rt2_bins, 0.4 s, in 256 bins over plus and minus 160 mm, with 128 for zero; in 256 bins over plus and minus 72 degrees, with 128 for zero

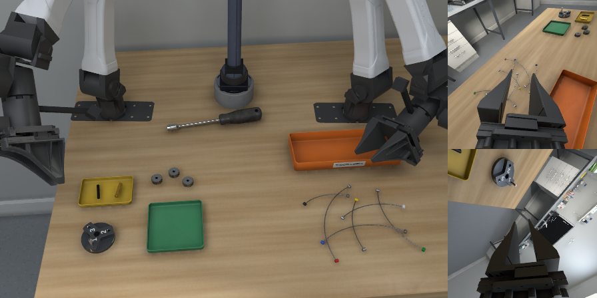R 378 -316 143, 77 18 -61, 30 74 60, 24. L 286 260 114, 64 -67 -38, -77 -55 -32, 38. Camera 854 -5 777, -65 -2 -76, -2 100 -1

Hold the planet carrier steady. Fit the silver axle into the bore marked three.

0 149 117 121 166 177 114 174 129 84 118 161 122 90 126
